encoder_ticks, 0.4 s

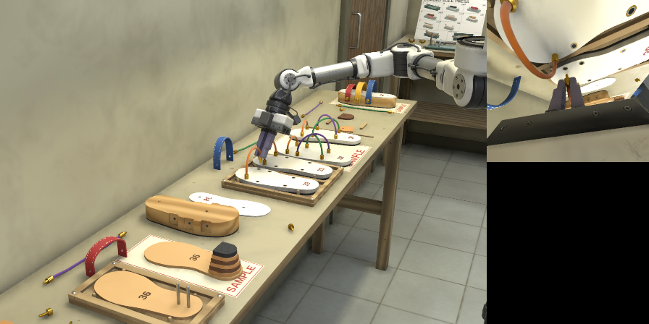R joints 56 89 -98 96 -71 58 136, 790 38 77, 12 51 -85, -97 23 0, 10. Torso joints 669. Base. Camera 149 1424 659, 42 -83 -37, -89 -45 0
2687,3057,935,3146,1241,2707,3601,10,669,0,0,2048

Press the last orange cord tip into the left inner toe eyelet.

2694,3042,936,3141,1244,2699,3584,0,669,0,0,2048
